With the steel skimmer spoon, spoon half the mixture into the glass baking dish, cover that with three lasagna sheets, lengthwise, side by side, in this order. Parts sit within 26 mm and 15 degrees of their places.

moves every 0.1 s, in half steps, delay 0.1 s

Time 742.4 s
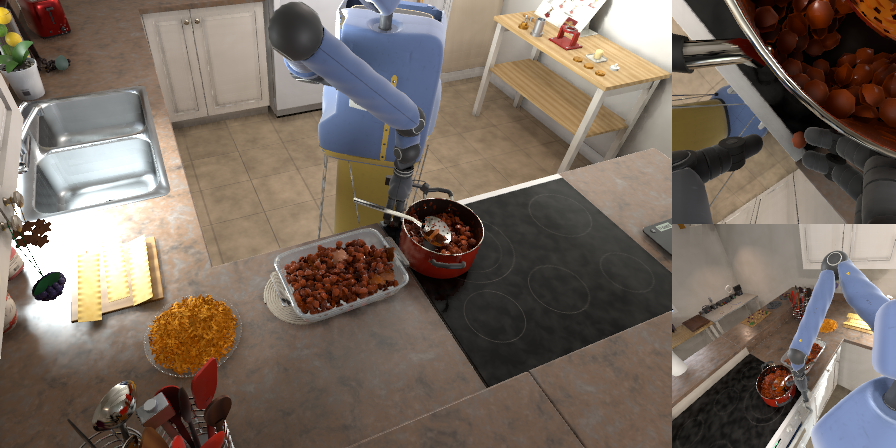C545 R559764528501600500466500406045t500465660i515532661m485532661e481605507

R496500493t500502501i500499500m500499500
R496500493502500499500t500496506i500495499m500495499
R496500493504500499500t500495503i500498500m500499500
R497500492504500499500t500502498i500499500
R497502492504500499500
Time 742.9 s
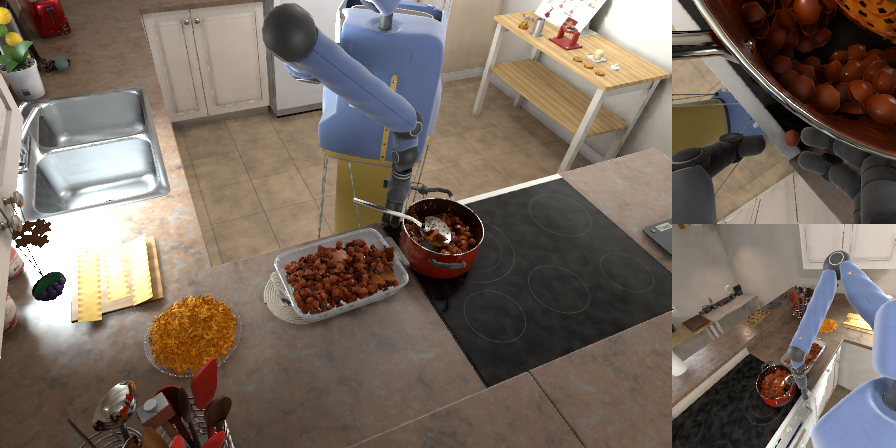C545 R557764525501600502466502406040t500466662i515528660m485528660e477606507

R497500492
R499500496503500501500
R502498499
R504498501500500500500e501498502
hold
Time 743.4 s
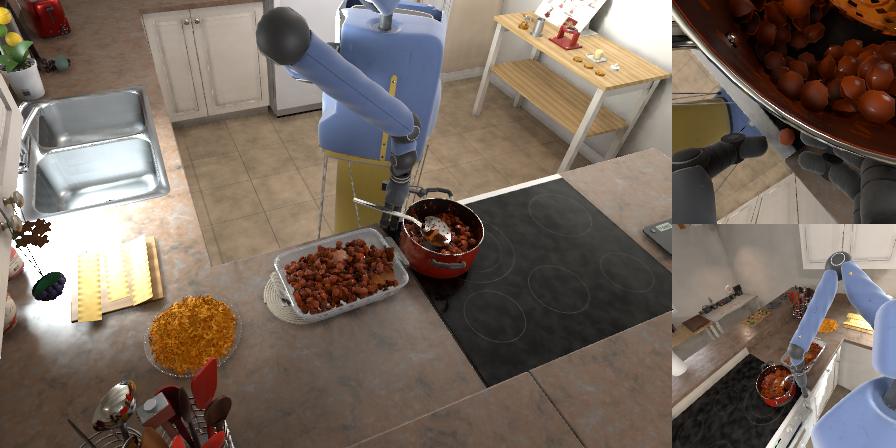C545 R556765524501600504466504406036t500470658i515528660m485528660e475607506

hold
hold
hold
hold
hold
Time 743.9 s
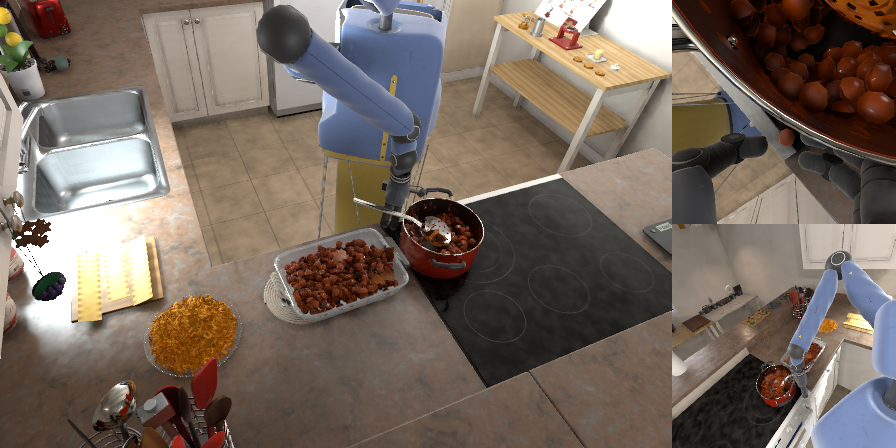C545 R556765524502600504466504406036t500470658i515528660m485528660e475606507

hold
R501510502
R500520500
R502522499
R502518499
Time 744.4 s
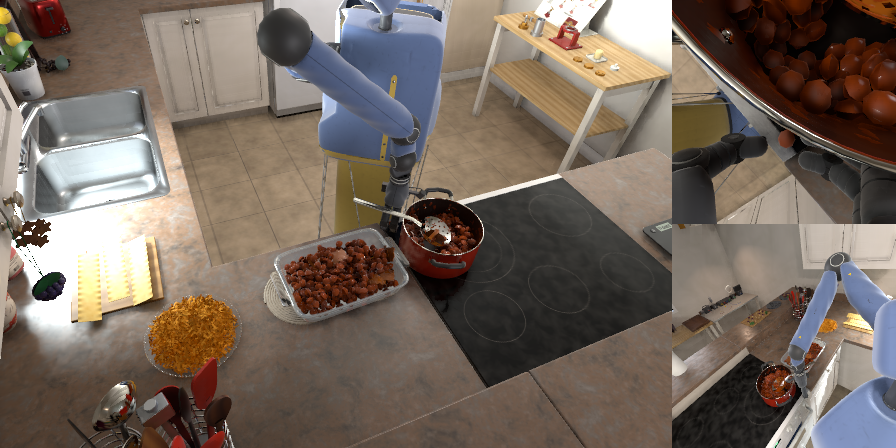C545 R556767524502600504466504406036t500470658i515528660m485528660e476608505

R503514501
R503508501
R503504501
hold
hold
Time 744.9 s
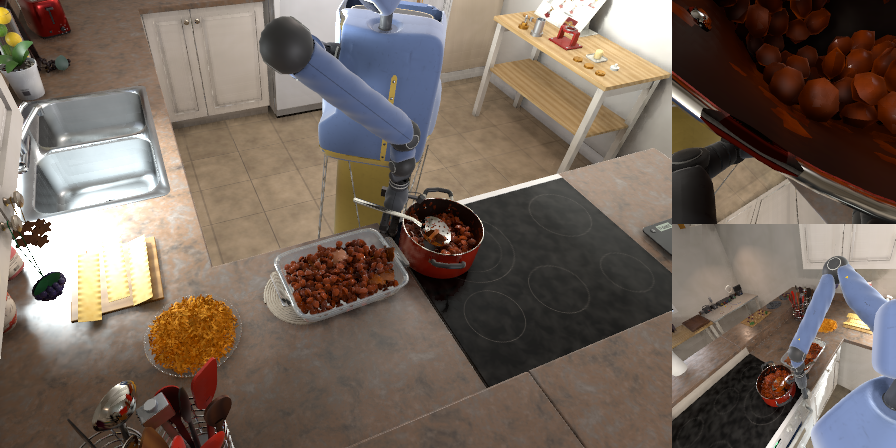C545 R556770523502600504466504406036t500470658i515528660m485528660e477611504

Rt500506500i500494500m500494500
Rt500511500i500489500m500489500
Rt500511500i500489500m500489500
Rt500509500i500496501m500496501
R501500504t500499500i500496500m500501500
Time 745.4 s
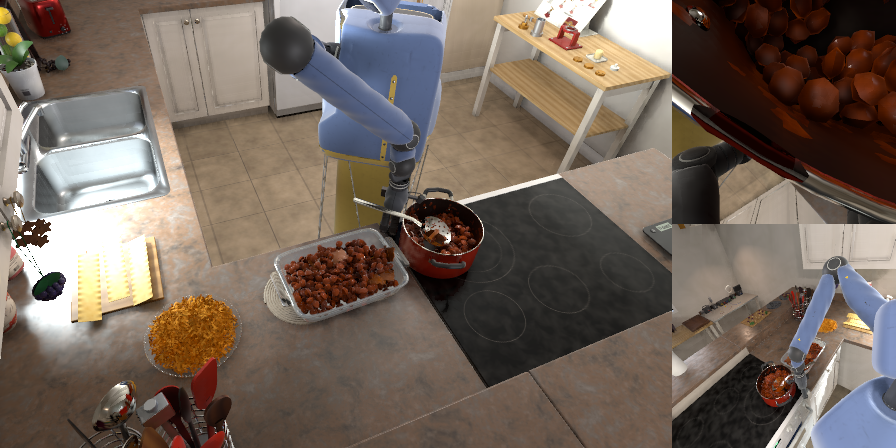C545 R556771523502600504466504406019t500479659i515519660m485521660e477611504

Rt500500499i500497500m500501500
Rt500502500
Rt500500499i500501500m500498500
Rt500499500
Rt500499500i500501500m500497500
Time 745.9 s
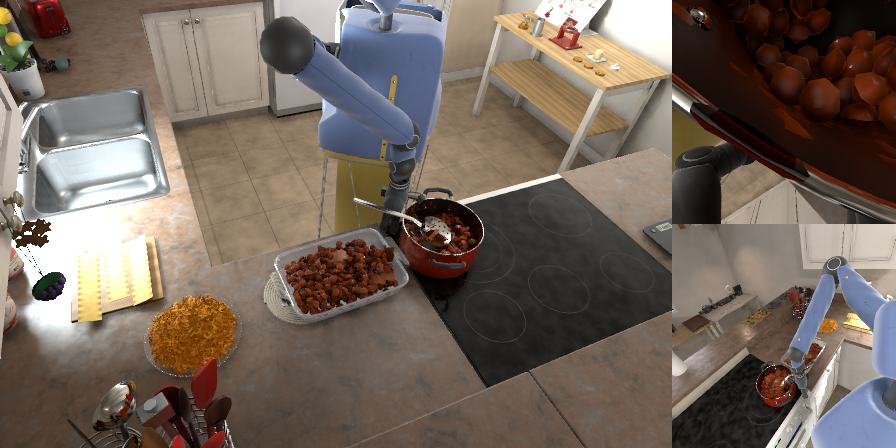C545 R556771523502600504466504406014t500482658i515515660m485521660e477611504

Ri500499500
hold
hold
hold
hold
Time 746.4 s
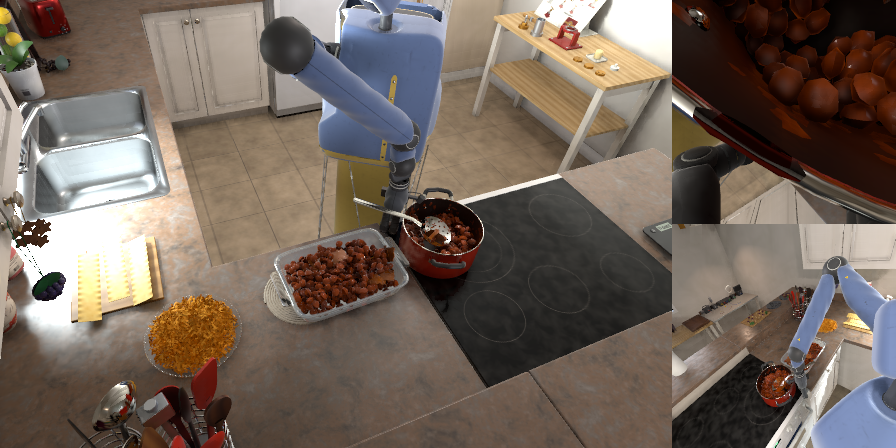C545 R556771523502600504466504406015t500481658i515515660m485521660e477611504

hold
hold
hold
hold
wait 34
R501498504
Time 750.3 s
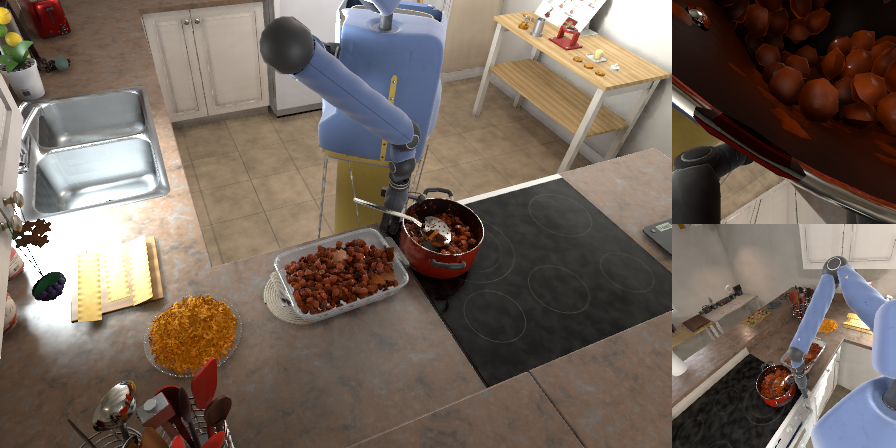C545 R556771523502600504466504406014t500481658i515515660m485521660e477611504

R501494504
R501490504
R503484503
R503480503
R504480505m500499500
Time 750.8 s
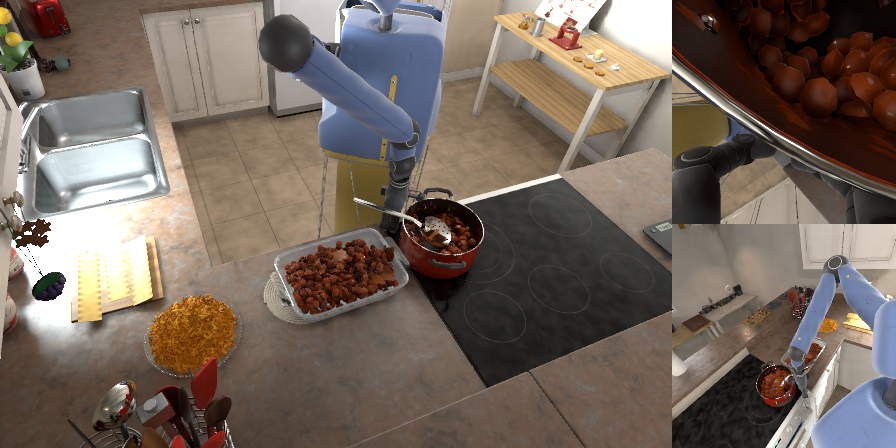C545 R556769523502600504466504406014t500481658i515515660m485519660e476610504

R504478505m500500501
R504478505t500501500m500499500e496482512
R504478505
R503478503i500499500
R503486503i500500501
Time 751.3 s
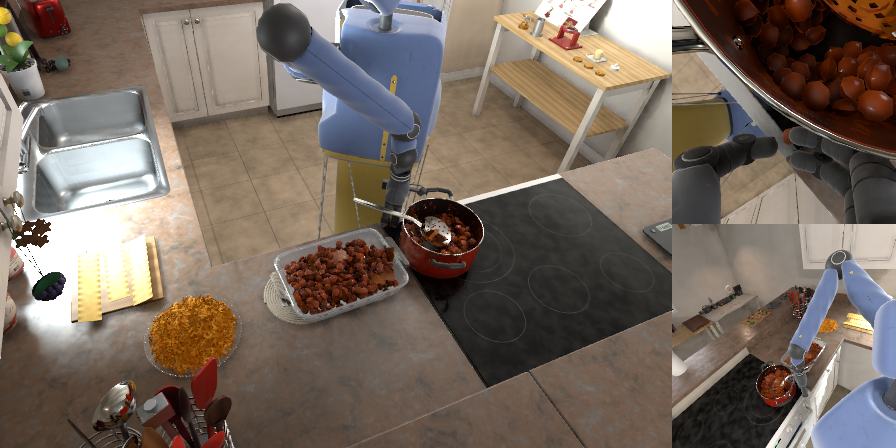C545 R556763524502600504466504406013t500482658i515515660m485518660e475605507

Rt500501500i500499500m500499500
R503500501
Rt500502500i500500501m500497500
R503498501t500501500i500499500m500499500
Ri500501500m500498500
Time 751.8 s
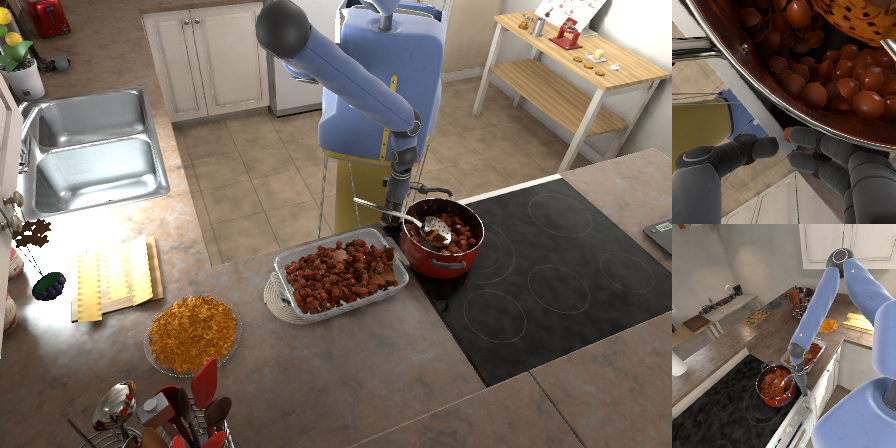C545 R557762525502600504466504406010t500483658i515515660m485516660e475604508

Rt500501500i500499499
R502502499t500499500i500501500m500501500
R501506497t500495500i500505500m500506500
R501508497t500488501i500512500m500511500
Rt500487501i500513500m500512500
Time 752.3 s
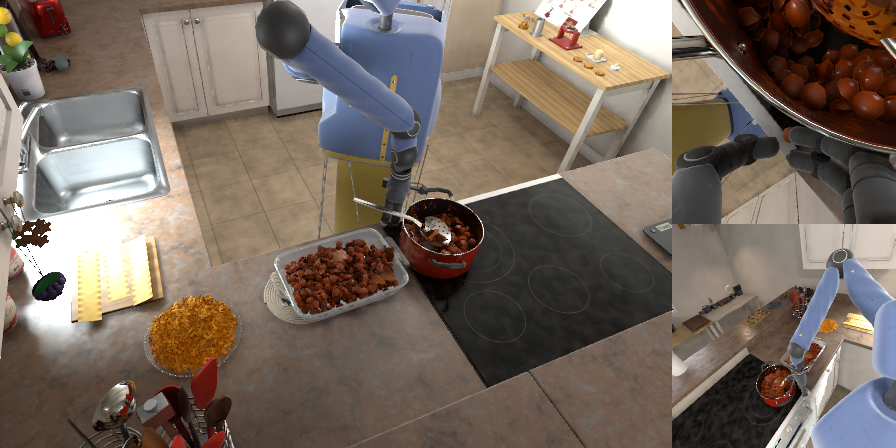C545 R556762524502600504466504406012t500482658i515516660m485517660e475605508

R503500501
hold
hold
Rt500500499
hold
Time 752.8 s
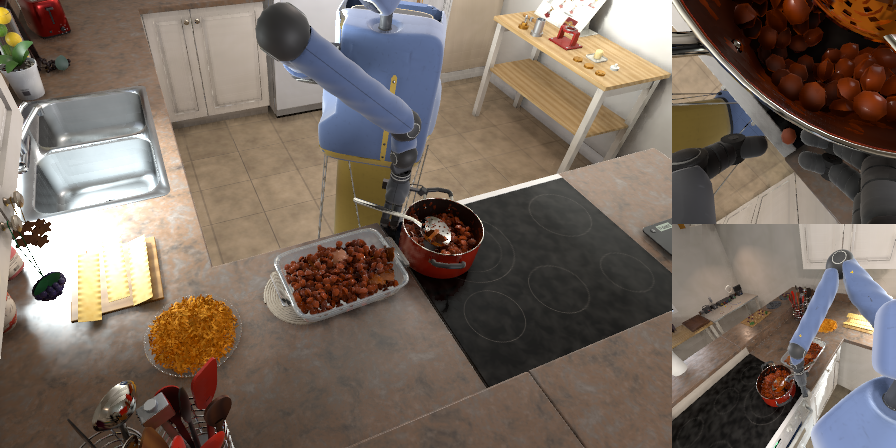C545 R556763524502600504466504406037t500469659i515528660m485528660e475605507

hold
hold
hold
hold
hold
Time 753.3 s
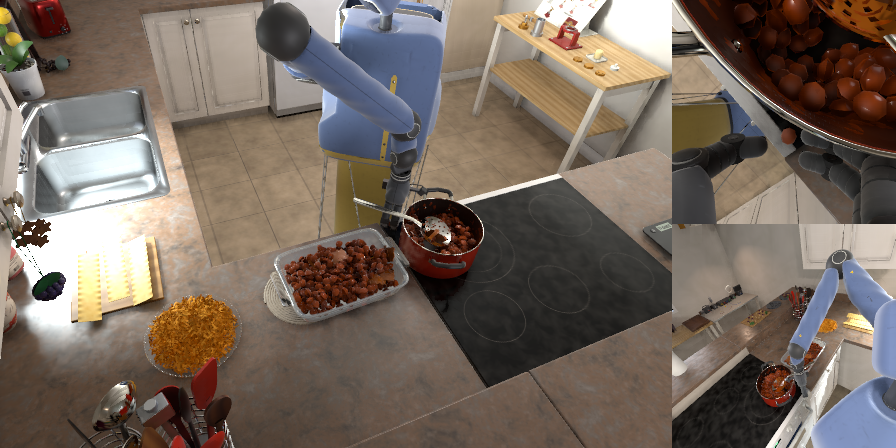C545 R556763524502600504466504406037t500470658i515529660m485529660e475605507

hold
hold
hold
hold
hold
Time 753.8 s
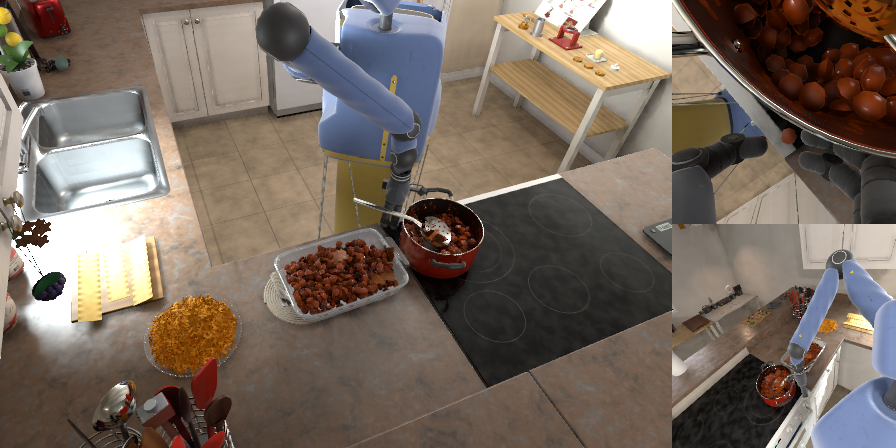C545 R556763524502600504466504406037t500470658i515529660m485529660e475605507

hold
hold
hold
hold
hold
hold
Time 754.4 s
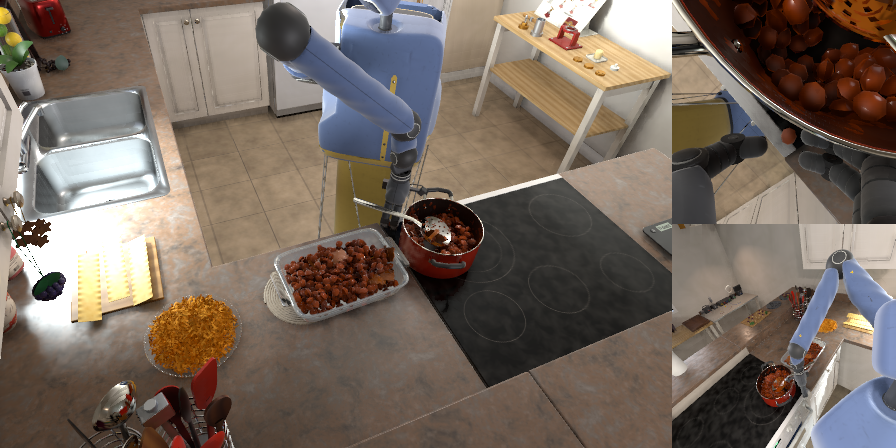C545 R556763524502600504466504406037t500470658i515529660m485529660e475605507

hold
hold
hold
hold
hold
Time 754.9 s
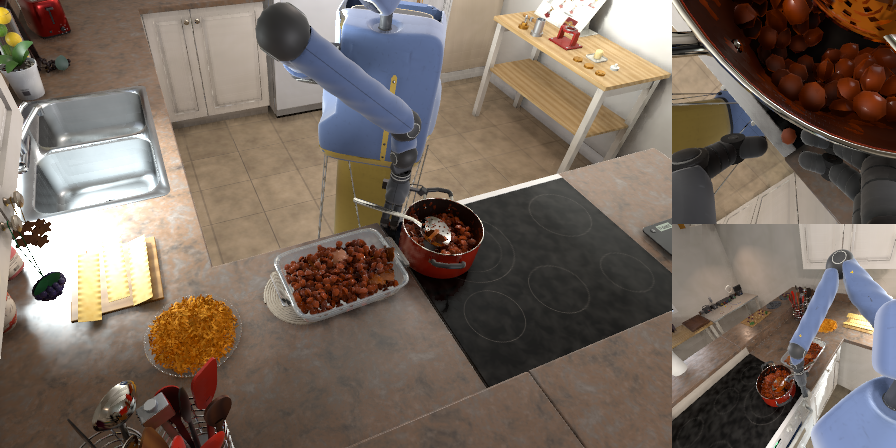C545 R556763524502600504466504406037t500470658i515529660m485529660e475605507

hold
hold
hold
hold
hold
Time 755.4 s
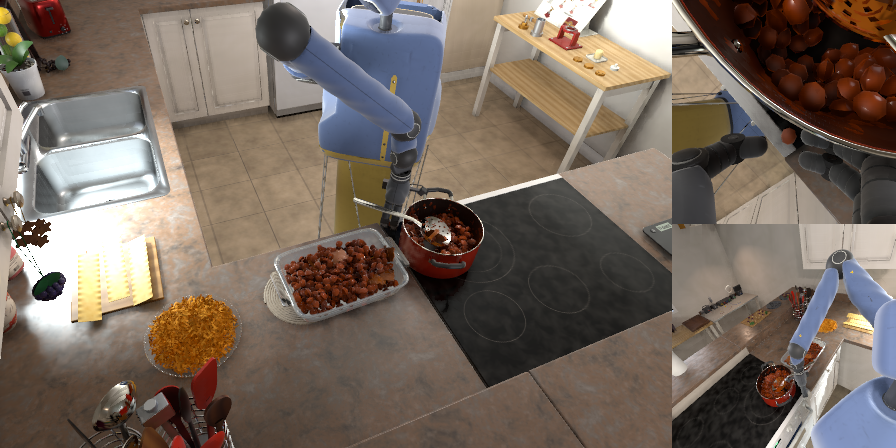C545 R556763524502600504466504406037t500470658i515529660m485529660e475605507

hold
hold
R502510499
R502524499
R502528499
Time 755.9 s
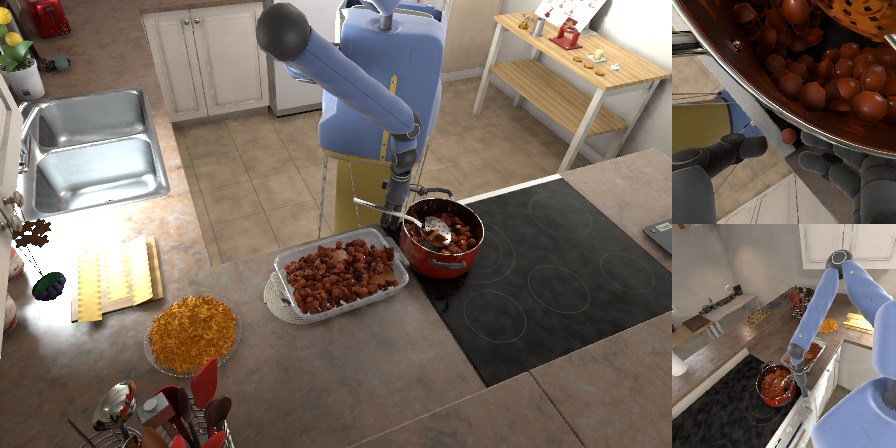C545 R556764524502600504466504406037t500470658i515529660m485529660e475606507

R499524498
R500518500
R501512502
R503504503
hold
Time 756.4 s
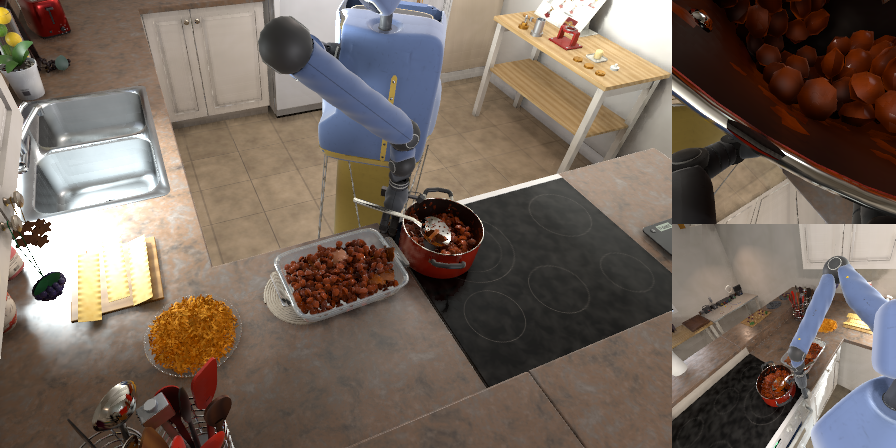C545 R556770523502600504466505406037t500470658i515529660m485529660e476611504

R503500501
hold
Rt500504500i500497500m500497500
Rt500512500i500489500m500489500
Rt500512500i500489500m500489500
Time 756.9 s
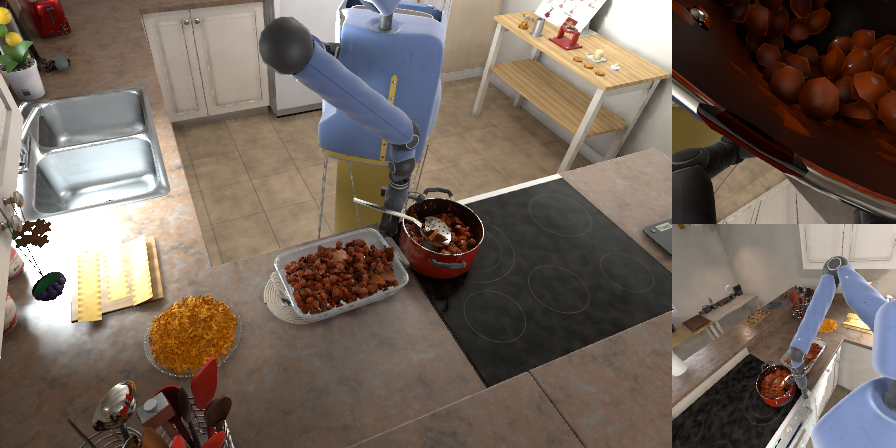C545 R556770523502600504466504406035t500470658i515528660m485528660e476611504

Rt500509500i500490500m500490500
R503500503t500497500i500501500m500501500
Rt500495499m500501499
Rt500499499i500500499m500497499
hold
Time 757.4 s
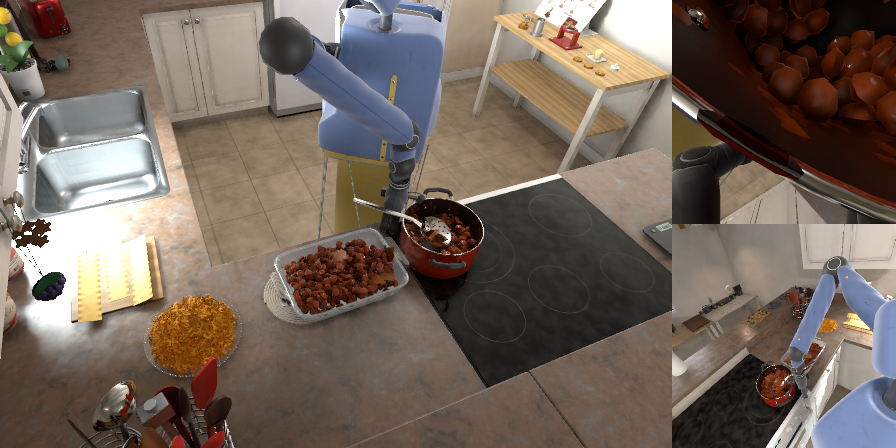C545 R556771523502600504466504406020t500478658i515519660m485521660e477611504

Ri500497500
hold
hold
hold
hold
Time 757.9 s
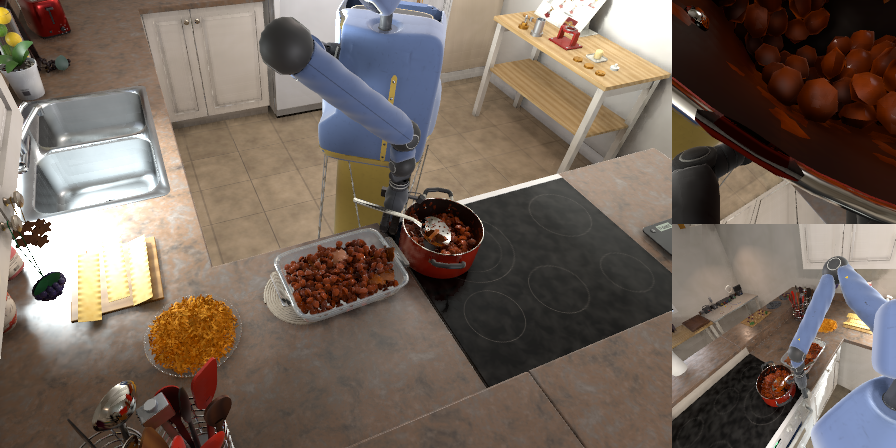C545 R556770523502600504466504406016t500480657i515517659m485520660e477611504

hold
hold
hold
hold
hold
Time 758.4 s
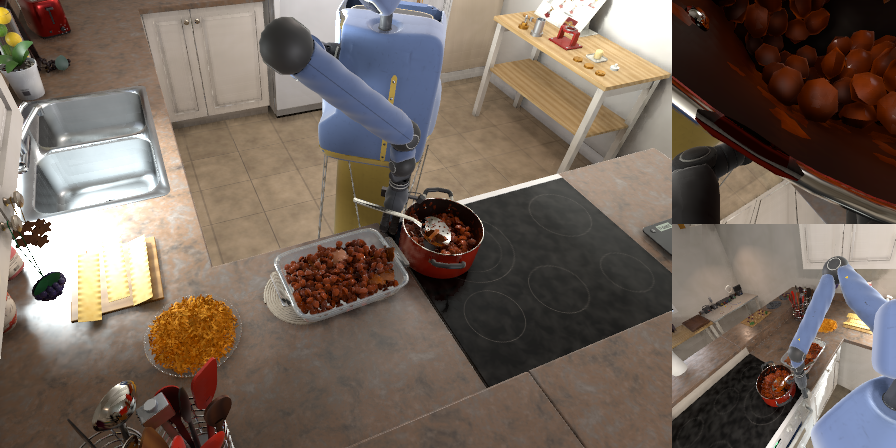C545 R556770523502600504466504406016t500480657i515517659m485520660e477611504

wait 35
Rt500499500i500502500m500498499
Rt500496501i500505501m500501500
Rt500494501i500507501m500504500
Ri500506501m500504501
Ri500506500m500505500
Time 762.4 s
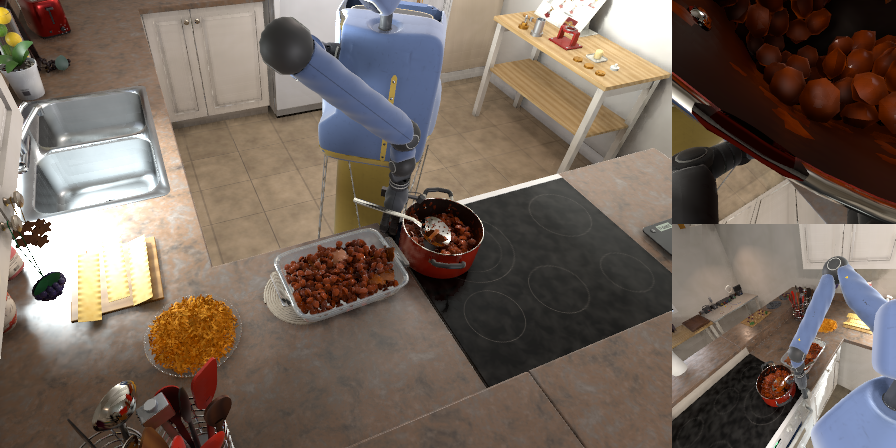C545 R556771523502600504466504406024t500476658i515521660m485522660e477611504

hold
Ri500504500
Ri500503501m500502501
hold
hold
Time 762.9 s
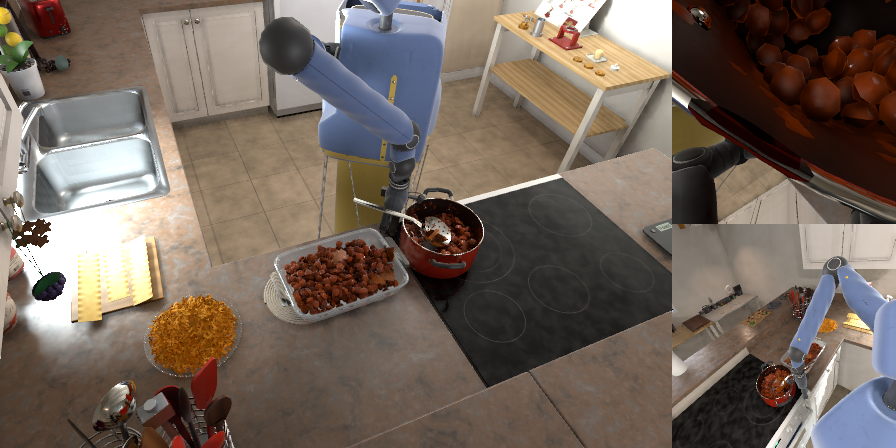C545 R556771523502600504466504406029t500474658i515526659m485525659e477611504

Ri500501501
R503502501m500501501
R503504501
Ri500500502m500501502
R503506501
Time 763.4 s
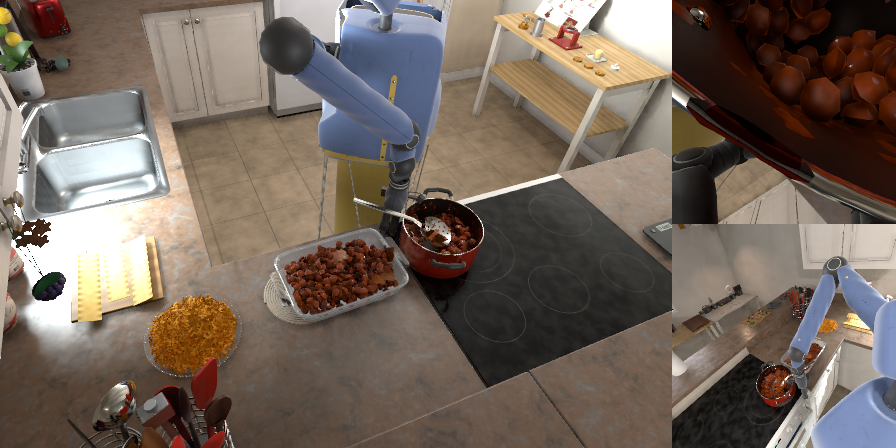C545 R556771523502600504466504406029t500474658i515526659m485525659e477611504

hold
hold
hold
R503504503498500501500
R503504503496500501500
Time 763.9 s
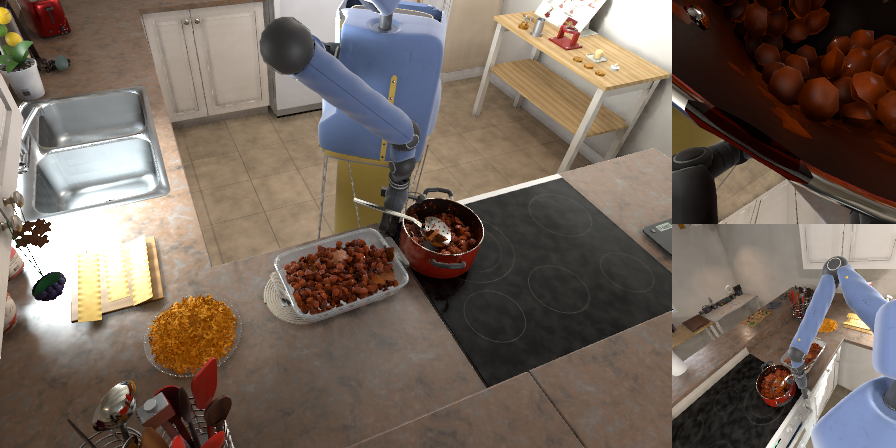C545 R556771523501600502466503406028t500474658i515525660m485524660e477611504

R503504503496500501500
R503504503496500501500i500501502m500503502
Rt500499501
hold
R503506501m500502502
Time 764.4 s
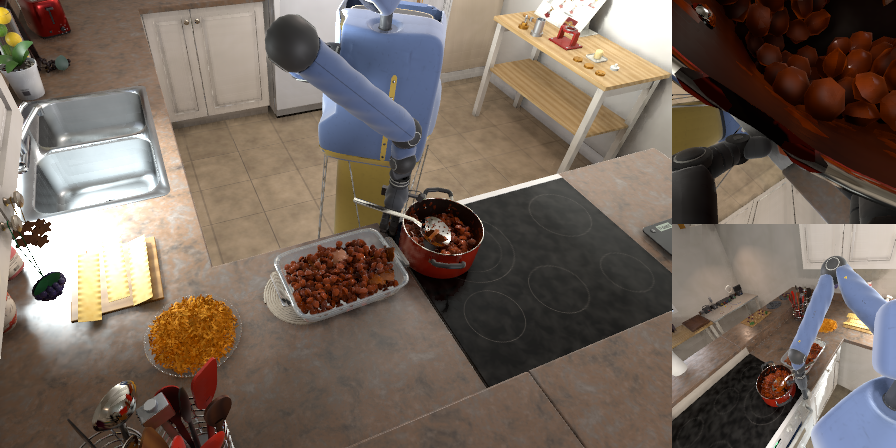C545 R556771523500600499466500406028t500474658i515525660m485525660e480610504

hold
Rt500498501
Rt500498502
hold
Rt500505501i500495500m500496501
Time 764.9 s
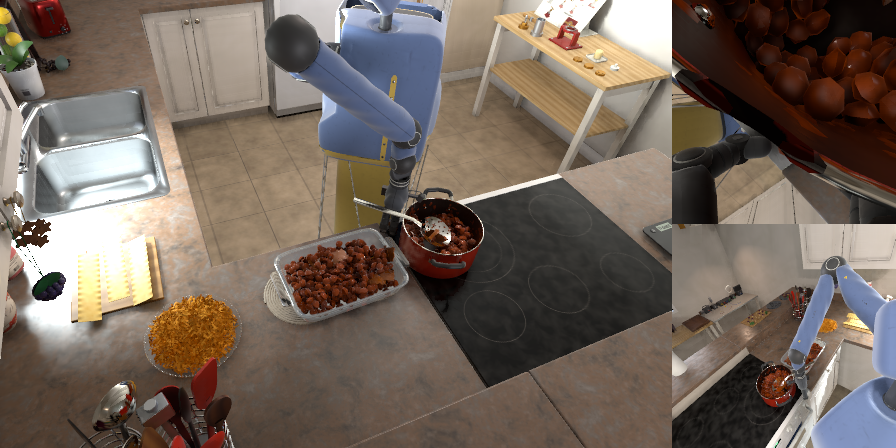C545 R556771523500600500466500406028t500474658i515525660m485525660e480610504

R503504501t500509501m500495500
Rt500505501i500494500m500494500
R503502501i500495500m500495500
Rt500500501i500495500m500499500e504498501
Rt500501501
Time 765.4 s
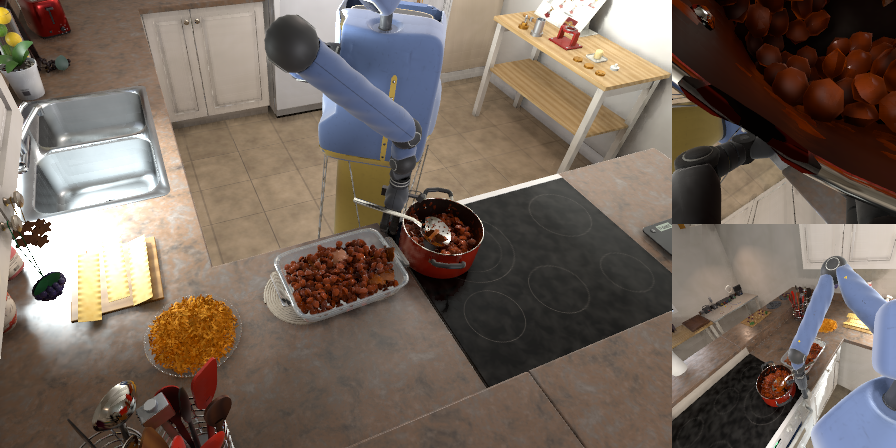C545 R556771523500600500466500406016t500481658i515518660m485521660e479610504

Rt500502501m500501500
Rt500499500i500499499m500498499
R501500502t500500499i500498499m500496499
R501496502
R501494502t500501499m500495498
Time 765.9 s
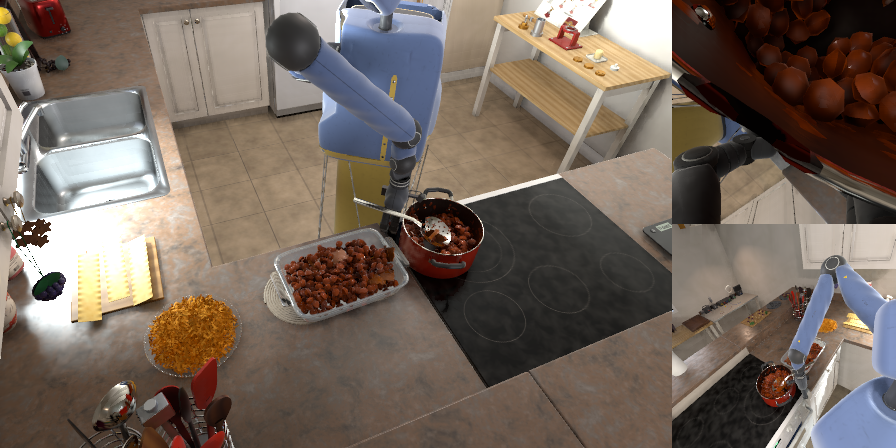C545 R556771523501600500466500406014t500482658i515515660m485521660e480609504

R501492504i500499500
R503488503t500501500i500499500m500496499
R504488501t500501500i500499500
R503488501t500499501i500501500m500502501
R503486501t500501500i500499500m500500501
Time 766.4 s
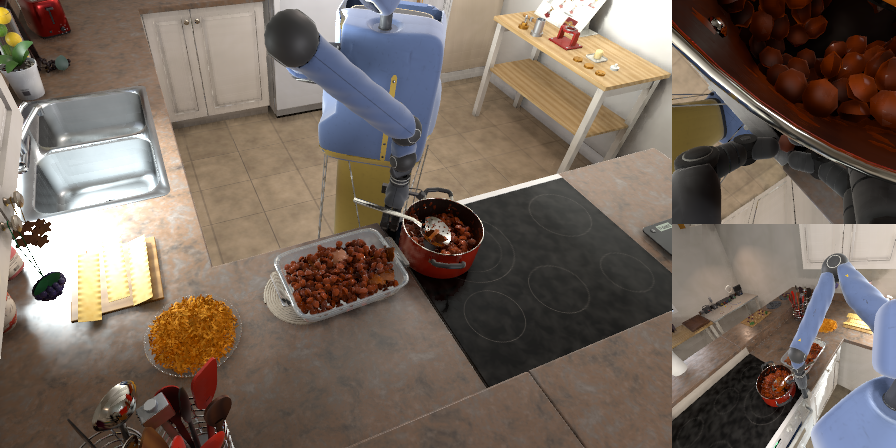C545 R556768523501600500466500406009t500483657i515513659m485516659e479608505

R503482503t500499501i500501501m500501501
R503482503t500501500i500499500m500498500
R503482503t500502499
R503484503t500501501i500501500m500499500
R503490503
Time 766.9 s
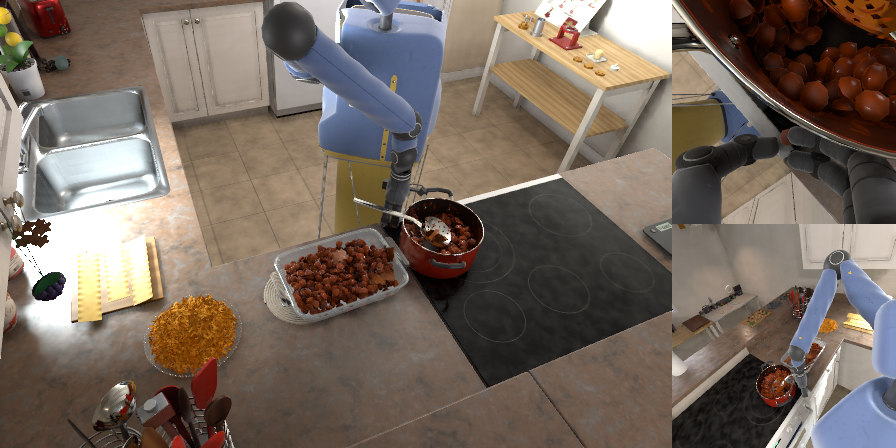C545 R556764524501600500466500406008t500484657i515513660m485515660e478605507

hold
hold
hold
hold
hold
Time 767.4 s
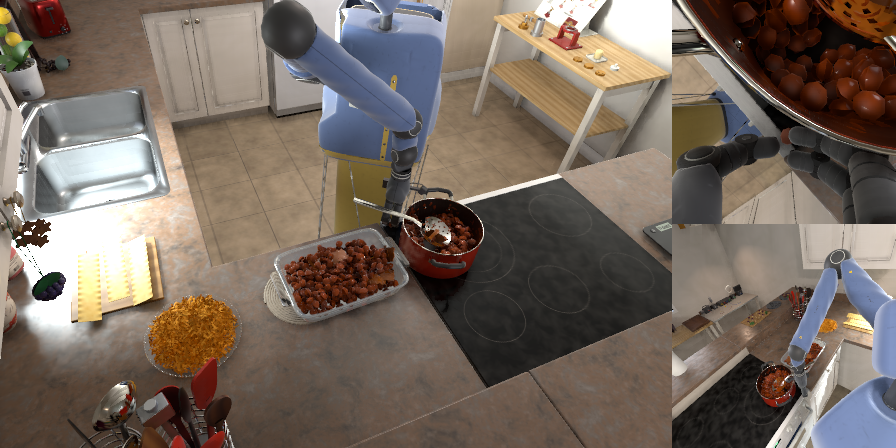C545 R556763524501600500466500406009t500483659i515515660m485515660e478604508

R500500500t500496500i500505500m500504500
Rt500487501i500513500m500512500
R500500500
Rt500492500
hold
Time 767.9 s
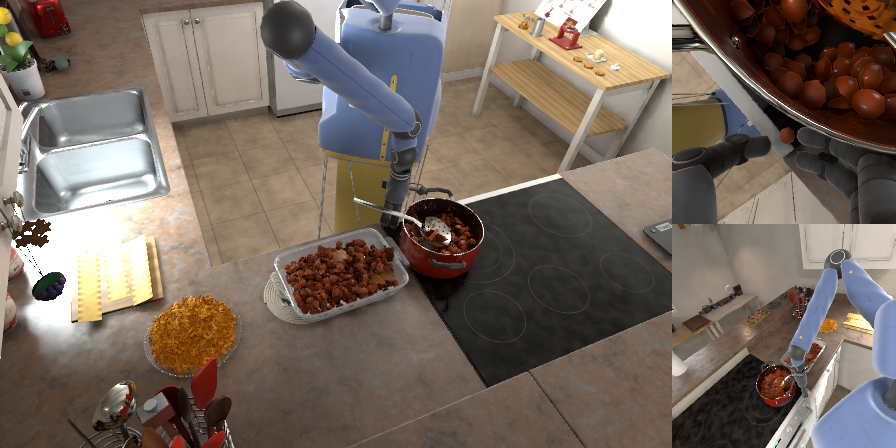C545 R556764524501600500466500406031t500472660i515526660m485525660e477604508

hold
hold
R503512501
R500524500
R500526500
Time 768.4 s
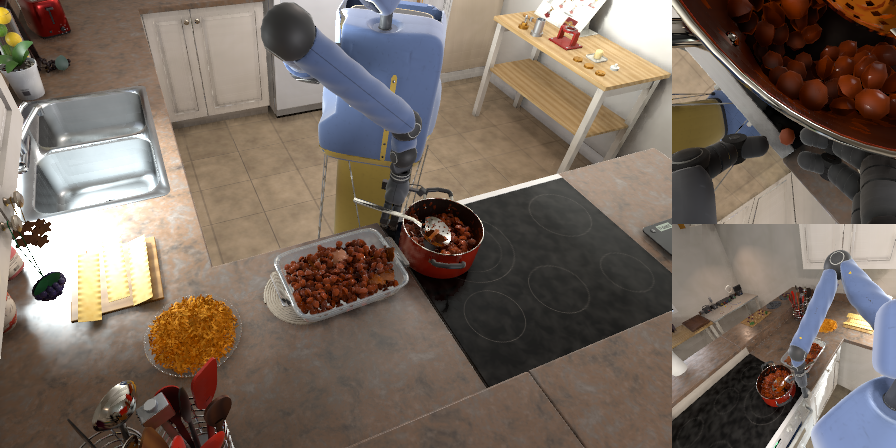C545 R556766524501600500466500406034t500471659i515528660m485527660e478605507

R501520502
R503516501
R503512501
R503506501
hold
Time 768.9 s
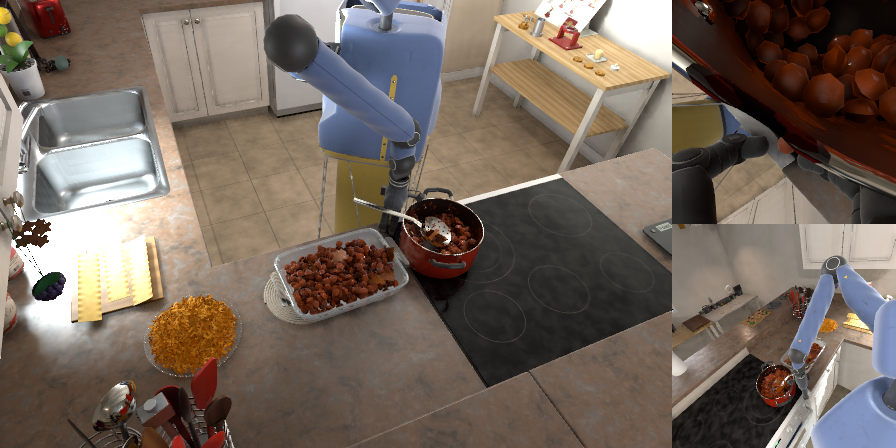C545 R556770523501600500466500406034t500471658i515528660m485527660e479610504

hold
Rt500506500i500495500m500495500
hold
Ri500495500
Ri500495500m500495500
